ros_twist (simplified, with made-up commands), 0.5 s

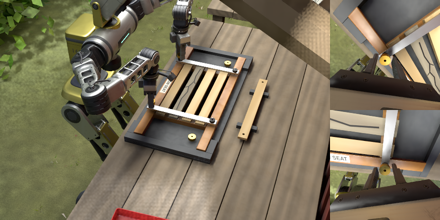R 296 -177 931, 0 0 -100, 34 -94 0, 39. L 297 164 932, 0 0 -100, 65 -76 0, 39. Base. Camera 864 -1477 2130, -27 70 -66, 93 36 -1

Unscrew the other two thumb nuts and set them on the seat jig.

right_twist: {linear: {x: 0.000, y: 0.000, z: -0.001}, angular: {x: 0.00, y: 0.00, z: -2.06}}
right_gripper: {position: 0.039}
left_twist: {linear: {x: 0.000, y: -0.001, z: 0.000}, angular: {x: 0.00, y: 0.00, z: -2.07}}
left_gripper: {position: 0.039}
cmd_vel: {linear: {x: 0.000, y: 0.000}, angular: {z: 0.000}}
